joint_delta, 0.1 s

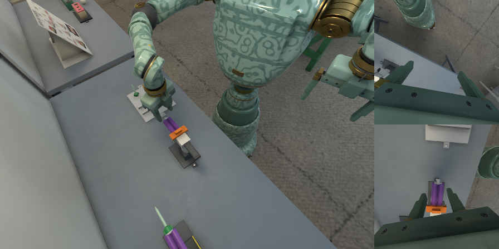R joints 91 18 -83 72 -131 114 106, 550 -88 202, 0 3 -100, -100 -1 0, 50. L joints 157 70 -132 124 154 -117 87, 338 334 338, 0 0 -100, 0 100 0, 110. Torso joints 385. Base. Camera 773 239 736, -37 -36 -85, -61 79 -7

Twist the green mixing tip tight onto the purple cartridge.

R507609479595530486356500 B500500500
